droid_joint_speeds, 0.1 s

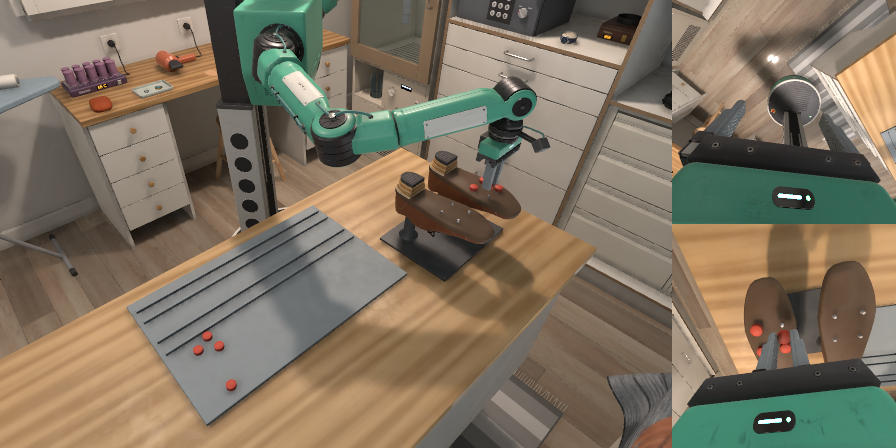R joints 79 60 -66 76 -99 102 53, 634 -503 194, 0 0 -100, -62 -78 0, 19. L joints 121 45 -89 119 -59 100 -104, 416 184 371, 0 0 -100, 0 -100 0, 110. Torso joints 634. Base. Camera 376 -1391 797, -9 75 -65, 99 12 0

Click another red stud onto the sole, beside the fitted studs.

[-0.03, -0.01, -0.01, -0.04, -0.02, -0.05, -0.03, 0.91, 0.00, 0.00, 0.00, 0.00, 0.00, 0.00, 0.00, 0.00, -0.001, 0.000, 0.000, 0.00]
